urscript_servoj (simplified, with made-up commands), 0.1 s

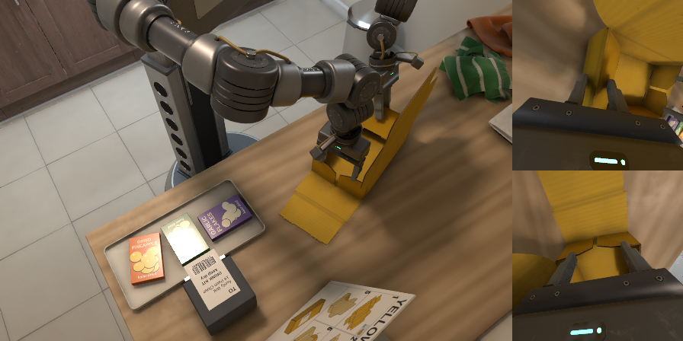R joints 94 11 -114 83 -67 6 72, 557 -116 944, 0 0 -100, -100 -1 0, 81. L joints 88 29 -113 107 -43 -24 -16, 553 115 930, 36 -31 -88, 1 -94 33, 36. Torso joints 815. Base. Camera 789 -677 1825, -37 41 -83, 79 61 -5
right: servoj([1.6402, 0.1955, -1.9891, 1.4543, -1.1755, 0.1118, 1.2616])
right: rq_move(68)
left: servoj([1.5335, 0.4990, -1.9711, 1.8589, -0.7453, -0.4190, -0.2801])
left: rq_move(172)
set_torso([0.815])
set_base([0.000, 0.000, 0.0000])

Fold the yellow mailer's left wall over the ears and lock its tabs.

right: servoj([1.6230, 0.1922, -1.9980, 1.4445, -1.1636, 0.1005, 1.2570])
right: rq_move(67)
left: servoj([1.5653, 0.3609, -2.0048, 1.7988, -0.9168, -0.4335, -0.1708])
set_torso([0.814])
set_base([0.000, 0.000, -0.0001])
